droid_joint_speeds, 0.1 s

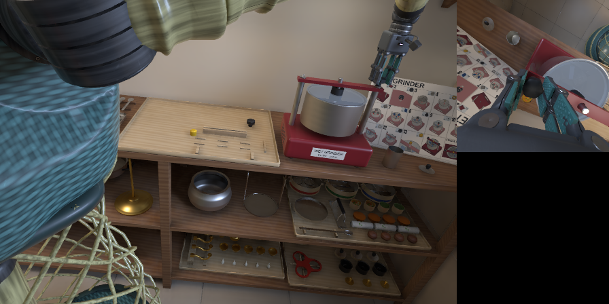R joints 111 26 38 50 134 73 142, 994 -393 315, 0 0 -100, -71 70 0, 33. Torso joints 788. Base. Camera -118 -574 581, 69 49 -54, 63 -77 10

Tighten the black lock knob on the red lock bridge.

[0.00, 0.00, 0.00, 0.00, 0.00, 0.00, 0.00, 1.00, 0.000, 0.000, 0.000, 0.00]
